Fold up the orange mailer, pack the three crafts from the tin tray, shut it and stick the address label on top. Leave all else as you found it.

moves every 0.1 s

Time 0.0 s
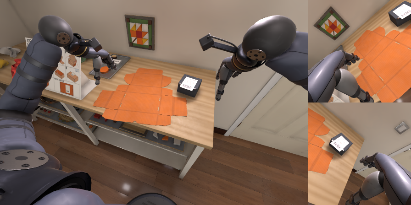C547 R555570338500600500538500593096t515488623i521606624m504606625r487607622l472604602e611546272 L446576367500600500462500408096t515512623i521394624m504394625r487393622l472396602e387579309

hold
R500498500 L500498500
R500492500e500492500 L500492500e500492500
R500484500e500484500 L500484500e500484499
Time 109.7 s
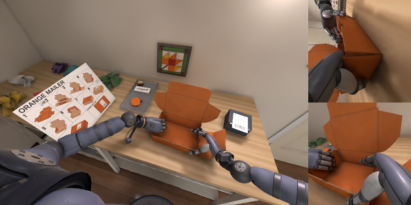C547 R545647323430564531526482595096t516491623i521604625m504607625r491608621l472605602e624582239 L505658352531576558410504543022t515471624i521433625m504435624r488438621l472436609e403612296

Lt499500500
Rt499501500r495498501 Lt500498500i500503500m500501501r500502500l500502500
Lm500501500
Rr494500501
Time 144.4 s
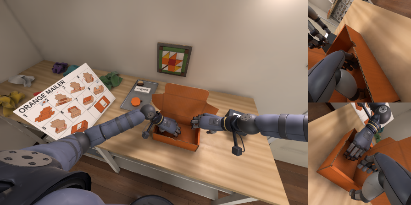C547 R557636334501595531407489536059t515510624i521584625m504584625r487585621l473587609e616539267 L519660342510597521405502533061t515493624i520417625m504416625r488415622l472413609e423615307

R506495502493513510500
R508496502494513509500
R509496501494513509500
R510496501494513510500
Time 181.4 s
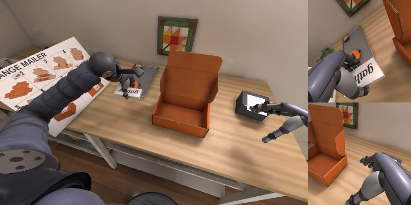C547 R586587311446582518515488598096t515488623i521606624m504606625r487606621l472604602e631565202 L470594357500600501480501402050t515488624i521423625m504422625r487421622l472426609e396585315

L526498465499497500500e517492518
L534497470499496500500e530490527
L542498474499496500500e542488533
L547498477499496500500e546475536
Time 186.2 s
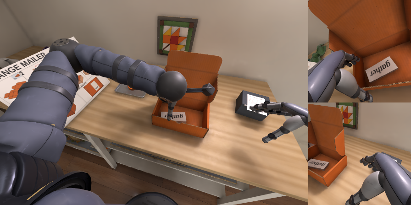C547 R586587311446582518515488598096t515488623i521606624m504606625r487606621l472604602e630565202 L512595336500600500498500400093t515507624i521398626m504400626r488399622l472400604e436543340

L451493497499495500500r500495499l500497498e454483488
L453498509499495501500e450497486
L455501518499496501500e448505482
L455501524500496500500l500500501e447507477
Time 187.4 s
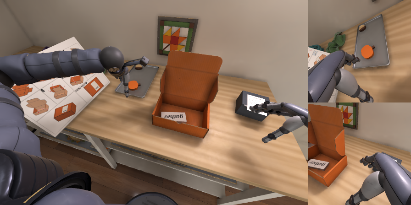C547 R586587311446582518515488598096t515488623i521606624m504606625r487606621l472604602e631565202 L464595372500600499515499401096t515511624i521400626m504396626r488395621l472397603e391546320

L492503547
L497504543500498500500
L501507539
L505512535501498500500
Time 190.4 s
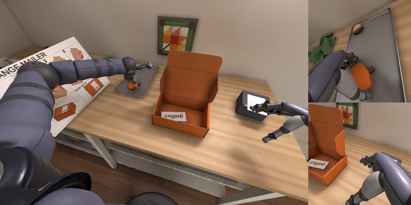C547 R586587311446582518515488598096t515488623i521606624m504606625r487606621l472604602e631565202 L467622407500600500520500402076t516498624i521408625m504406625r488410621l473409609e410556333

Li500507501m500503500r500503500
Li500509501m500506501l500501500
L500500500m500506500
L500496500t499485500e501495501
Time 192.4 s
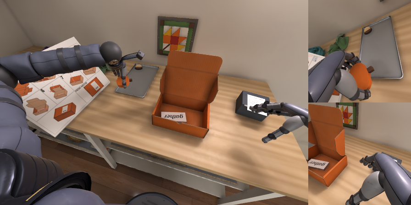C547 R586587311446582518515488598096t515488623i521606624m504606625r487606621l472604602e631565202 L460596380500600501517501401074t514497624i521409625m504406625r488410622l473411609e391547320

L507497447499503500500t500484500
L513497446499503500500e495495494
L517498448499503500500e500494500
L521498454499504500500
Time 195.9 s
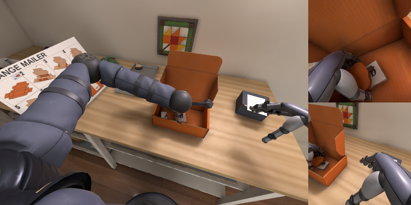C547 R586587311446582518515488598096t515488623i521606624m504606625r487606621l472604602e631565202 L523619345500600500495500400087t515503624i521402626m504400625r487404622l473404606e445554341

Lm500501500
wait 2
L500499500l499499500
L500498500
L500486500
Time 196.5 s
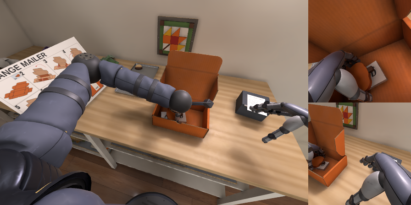C547 R586587311446582518515488598096t515488623i521606624m504606625r487606621l472604602e631565202 L523618345500600500495500400088t515505624i521403626m504402625r487402622l472402605e445553341

L500468500
L498458494e498477499
L495459485e496476499
L486466478t500493500i500504500m500505500r500504500l500505502e490479498
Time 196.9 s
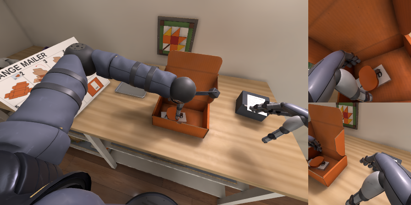C547 R586587311446582518515488598096t515488623i521606624m504606625r487606621l472604602e631565202 L522605343500600500495500400088t515505624i521403626m504402625r488402622l472401605e443545341

L474475477l501507503
L463483481500501501500t500494500i500504500m500505500r500504500
L454488488t500496500i500504500m500505500r500504500
L452493499t500498500i500501500m500501500r500504500
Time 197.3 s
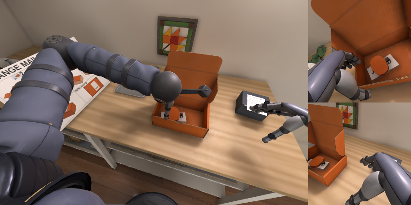C547 R586587311446582518515488598096t515488623i521606624m504606625r487606621l472604602e631565202 L507594334500600501494501400074t515497624i521408626m504408625r488407622l473408608e430540339

L455498512t500494500i500501500m500501500
L459501521499501500500t500499500i500502500m500502500e444505479
L459502525t500496500i500502500m500502500e446504474
L458501526t500502500
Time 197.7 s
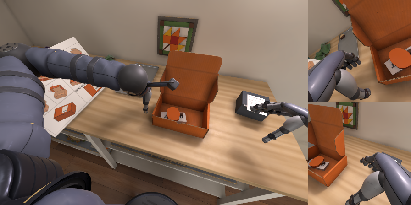C547 R586587311446582518515488598096t515488623i521606624m504606625r487606621l472604602e631565202 L488594342500600500493500400069t515494624i521410626m504410625r488410622l473408608e406542330

L457501524
L455500516500499500500
L452499505500495500500
L450498496500492501500
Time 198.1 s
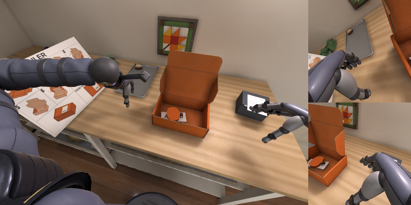C547 R586587311446582518515488598096t515488623i521606624m504606625r487606621l472604602e631565202 L468594349500600499496499400070t515495624i521410626m504410625r488410622l473408608e386547314

L448498493500491501500
L447498492501491500500
L447498490500491500500
L447497489500490500500
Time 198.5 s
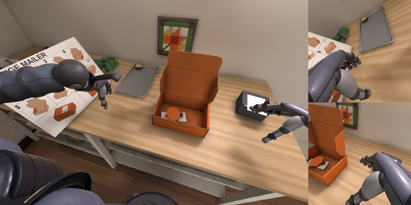C547 R586587311446582518515488598096t515488623i521606624m504606625r487606621l472604602e631565202 L445593346500600500510500400070t515495624i521410626m504410625r488410622l473408608e371551292

L447497489500489500500e482514444
L447498488500489501500e487517445
L447498488500489501500e492517447
L447497488500489500500
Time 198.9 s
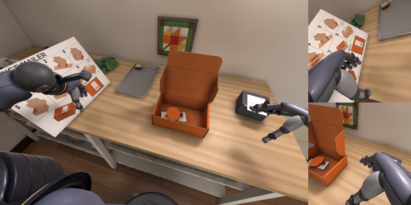C547 R586587311446582518515488598096t515488623i521606624m504606625r487606621l472604602e631565202 L421592341500600500526500403070t515496624i521410626m504410625r488410622l473408608e364558268

L448498488499490500500
L449497488499490501500
L450497489500490501500e505510463
L452498489500490500500e506511467
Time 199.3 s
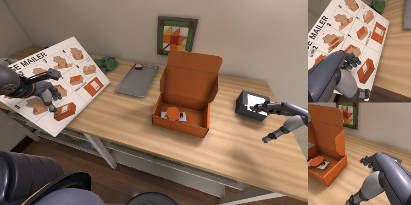C547 R586587311446582518515488598096t515488623i521606624m504606625r487606621l472604602e631565202 L398590336500600500541500409070t515496624i521410626m504410625r488410622l473408608e365562248

L453498490500490500500e506507473
L464498493500493501500e504504481
L484499497500497501500l499500500
hold
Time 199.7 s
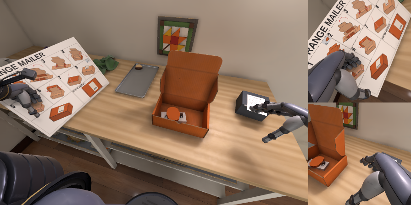C547 R586587311446582518515488598096t515488623i521606624m504606625r487606621l472604602e631565202 L384590333500600500550500413070t515496624i521410626m504410625r488410622l473409608e367565240

hold
hold
B500500497
B500500488
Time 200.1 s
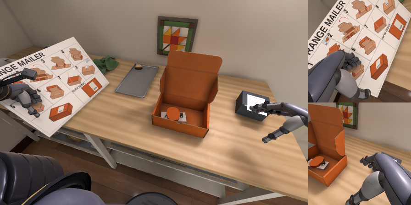C547 R586587311446582518515488598096t515488623i521606624m504606625r487606621l472604602e631565202 L384590333500600500550500413070t515496624i521410626m504410625r488410622l473409608e367564240

L500500500 B500500474
R501500499 L501500500 B500500461
B500500450
R501500499 L501500501 B500500441
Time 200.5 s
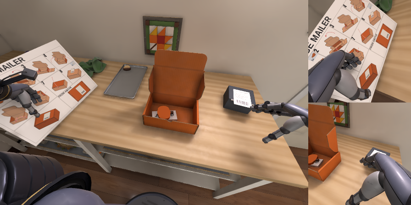C547 R586587310446582518515488598096t515488623i521606624m504606625r487606621l472604602e631565202 L384590333500600500550500413070t515496624i521410626m504410625r488410622l473409608e367564240

L501500501 B500500434
B500500429
B500500426
R501500499 B500500425
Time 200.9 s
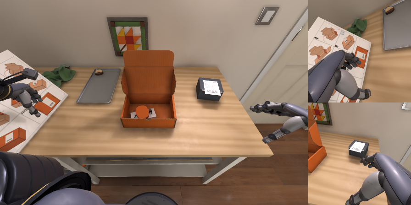C547 R586587310446582518515488598096t515488623i521606624m504606625r487606621l472604602e631565201 L384590334500600500550500413070t515496624i521410626m504410625r488410622l473409608e367564240

B500500427
B500500432
B500500439
R499500501 B500500447
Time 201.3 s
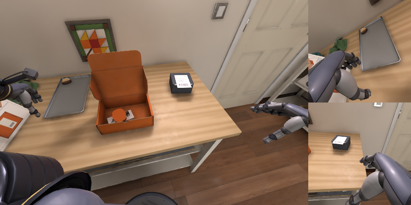C547 R586587310446582518515488598096t515488623i521606624m504606625r487606621l472604602e631565201 L384590334500600500550500413070t515496624i521410626m504410625r488410622l473409608e367564240

B500500458
B500500470
L499500499 B500500483
hold
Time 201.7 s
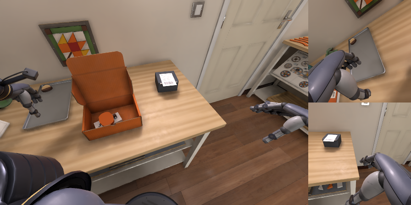C547 R586587310446582518515488598096t515488623i521606624m504606625r487606621l472604602e631565202 L384590333500600500550500413070t515496624i521410626m504410625r488410622l473409608e367564240

R498500501 L498500499
hold
hold
hold
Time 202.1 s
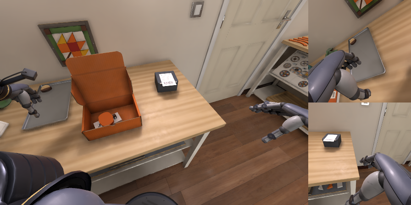C547 R586587311446582518515488598096t515488623i521606624m504606625r487606621l472604602e631565202 L383590333500600500550500413070t515496624i521410626m504410625r488410622l473409608e367564240

L489503513
L477506527
L470508535
L468508537e495496526
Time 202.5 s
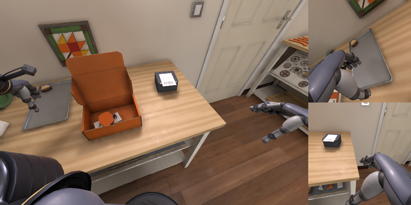C547 R586587311446582518515488598096t515488623i521606624m504606625r487606621l472604602e631565202 L375592343500600499550500413070t515496624i521410626m504410625r488410622l473409608e365562246

L467508538500499500500e496497529
L465508540e497495531
L464508541e499495534
L464509542
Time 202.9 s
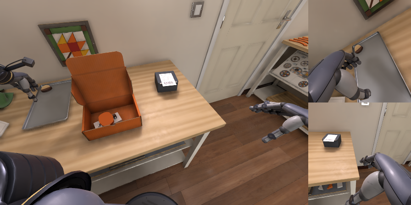C547 R586587311446582518515488598096t515488623i521606624m504606625r487606621l472604602e631565202 L360596360501600499550499414070t515496624i521410626m504410625r488410622l473409608e364561260

L466509542501499501500
L467510540
L470509539
L472510538
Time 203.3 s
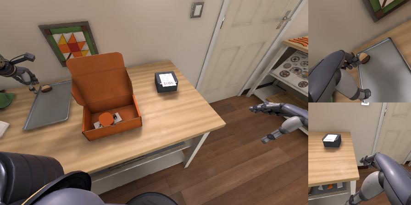C547 R586588311446582518515488598096t515488623i521606624m504606625r487606621l472604602e631565202 L346601378501600499551499414070t515496624i521410626m504410625r488410622l473409608e366556278

L476511536
L481511533
L486512530
L490513527
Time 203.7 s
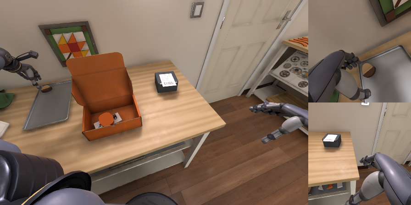C547 R586588311446582518515488598096t515488623i521606624m504606625r487606621l472604602e631565202 L338606393500600499551499414070t515496624i521410626m504410625r488410622l473409608e373552296

L492514522
L494512518
L496507511
hold
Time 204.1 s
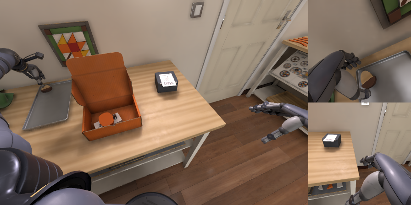C547 R586588311446582518515488598096t515488623i521606624m504606625r487606621l472604602e631565202 L335611401500600499551499414070t515496624i521410626m504410625r488410622l473409608e380552308

hold
L500499499501499500500
hold
hold
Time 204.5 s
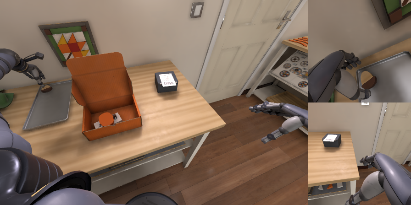C547 R586588311446582518515488598096t515488623i521606624m504606625r487606621l472604602e631565202 L335611401500600500552500414070t515496624i521410626m504410625r488410622l473409608e380552308

L500514500
L500526499
L500525499
L500516500
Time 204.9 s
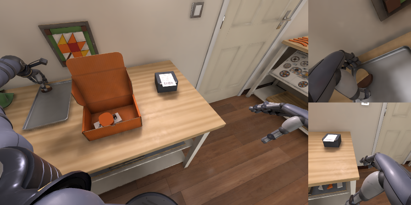C547 R586588311446582518515488598096t515488623i521606624m504606625r487606621l472604602e631565202 L335619400500600500552500414070t515496624i521410626m504410625r488410622l473409608e381555309

L500509500
L501506500
hold
hold
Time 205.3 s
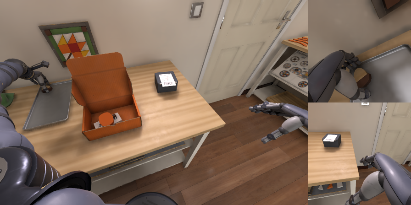C547 R586588311446582518515488598096t515488623i521606624m504606625r487606621l472604602e630565202 L335620401500600501552501415070t515496624i521410625m504410625r488410622l473409608e381556310

Lt500491500i500508500m500508500r500508500l500510501
Lt500487500i500512500m500512500r500511500l500514501
Lt500488500m500512500r500511500l500512500
Lt500489500i500512500m500512500r500512500l500509500
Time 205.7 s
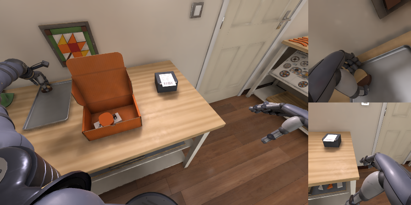C547 R586588311446582518515488598096t515488623i521606624m504606625r487606621l472604602e630565202 L335620402499600502552502415054t515486624i520413625m504420626r488420622l473422609e381556310

Lt500503500i501512500m500499500r500505500l500504500
Li501512500m500499499r500506500l500503500
Lt500498500i500499500m500503499r500501500l500499500
Lt500490499i500499500m500505499
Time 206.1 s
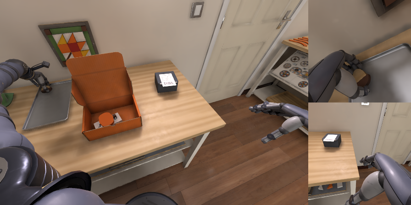C547 R586588311446582518515488598096t515488623i521606624m504606625r487606621l472604602e631565202 L335622401500600500552500414050t515488624i521425625m504420625r488427622l473426609e382556310

L500499499t501484498i500502499m500506499
Lt500485498m500507499
Lt500486498i500505499m500509499r500504499l500501500
Lt499486498m501511498r500505499l500502500
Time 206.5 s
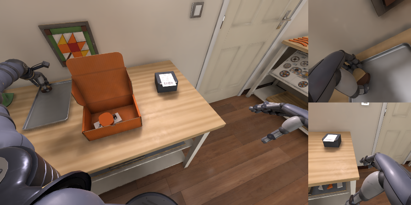C547 R586588311446582518515488598096t515488623i521606624m504606625r487606621l472604602e631565202 L335622401500600500552500414045t516483624i521426625m503419626r487426622l473425609e382556310

L500497500
L500492499t498486498
L500484499
L500474500
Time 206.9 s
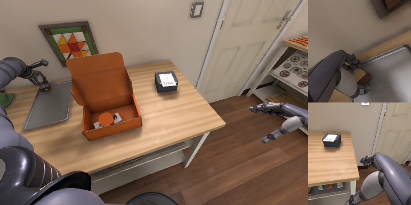C547 R586588311446582518515488598096t515488623i521606624m504606625r487606621l472604602e631565202 L335619400500600500552500414045t516484624i521427625m504420626r487428622l473427609e381554309

L501476500
L500488500
L500497500
hold
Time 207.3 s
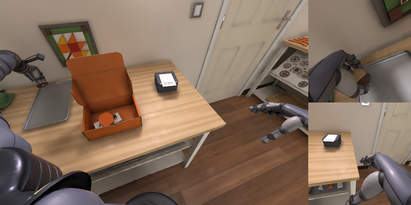C547 R586588311446582518515488598096t515488623i521606624m504606625r487606621l472604602e631565202 L335612401500600500552500414045t516484624i521427625m504420626r487428622l473427609e380553307

hold
L504491490
L507483479
L508480472t497486498r501504499
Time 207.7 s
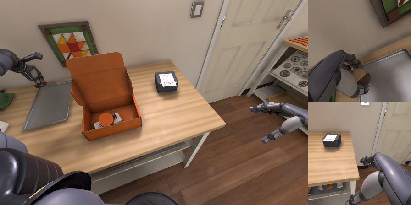C547 R586588311446582518515488598096t515488623i521606624m504606625r487606621l472604602e631565202 L337608396500600500552500414045t516484624i521427625m504420626r487428622l473427609e375551299

L510481470e481508460
L514484468e485513459
L517487466e487515458
L522489462
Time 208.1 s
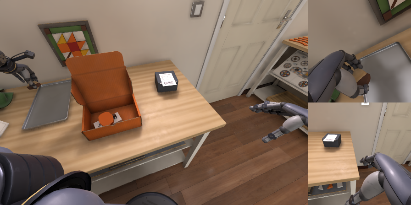C547 R586587311446582518515488598096t515488623i521606624m504606625r487606621l472604602e631565202 L341601384499600501552501415045t515484624i521427624m504420626r487428622l473427609e367555281

L525490459
L529490458
L531491458
L533492457e500512463
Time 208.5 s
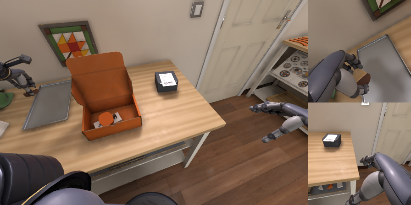C547 R586587311446582518515488598096t515488623i521606624m504606625r487606621l472604602e631565202 L354596364499600501552501415045t515484624i521428624m504420626r487428622l473427609e364561263

L534493457
L533493459499501499500
L533494460
L532494462e505506472
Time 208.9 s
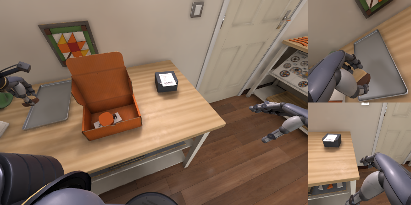C547 R586587311446582518515488598096t515488623i521606624m504606625r487606621l472604602e631565202 L369593346499600501552502414045t515484624i521428624m504421626r487428622l473427609e366565247

L529494465e506508477
L525495470
L520496475
L512498485
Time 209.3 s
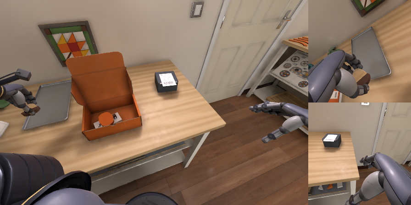C547 R586587311446582518515488598096t515488623i521606624m504606625r487606621l472604602e631565202 L378590333499600501552501414045t515484624i521428624m504421626r487428622l473427609e368567237

hold
L500501500
hold
hold
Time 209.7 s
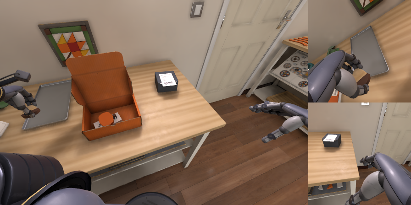C547 R586587311446582518515488598096t515488623i521606624m504606625r487606621l472604602e631565202 L380590331500600500551500414045t515484624i521428624m504421626r487428622l473427609e368567237

hold
hold
R500501500
Re500496499 L500501500e501497499
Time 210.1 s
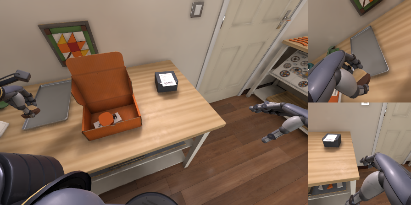C547 R586587311446582518515488598096t515488623i521606624m504606625r487606621l472604602e631566202 L380590331500600500551500414045t515484624i521428624m504421626r487428622l473427609e368567237

Re500492499 Le501493497
Re499490498 Le502490496
Re499489498 Le502489496
Re499487499 Le502487496
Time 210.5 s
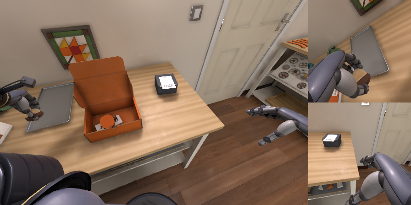C547 R586593311446582518515488598096t515488623i521606624m504606625r487606621l472604602e630567201 L380596331500600500551500414045t515484624i521428624m504421626r487428622l473427610e369569235

R500501500e499487499 Le502486496
Re499486499 Le502484495
Re499486499 Le502484496
Re499486499 Le502485496
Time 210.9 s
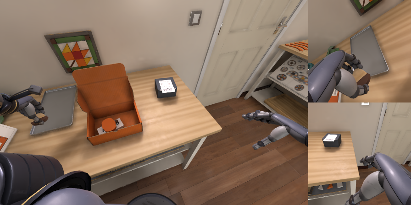C547 R586600311446582518515488598096t515488623i521606624m504606625r487606621l472604602e630568201 L380604331500600500551500414045t515484624i521428624m504421626r487428622l473427609e369570233

Re499487500 Le502485497
Re499487500 Le502485497
Re499487500 Le502485498
Re498488500 Le502485498
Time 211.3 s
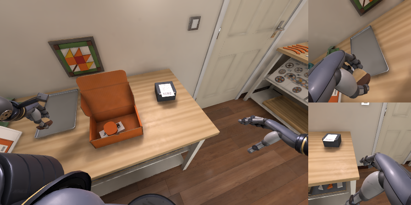C547 R586609311446582518515488598096t515488623i521606624m504606625r487606621l472604602e630571201 L380612331500600500551500414045t515484624i521428624m504421626r487428622l473427610e370571232

Re498487501 Le502484498
Re498486501 Le502483499
R500500500e498486501 Le502483499
Re498487501 Le502484499
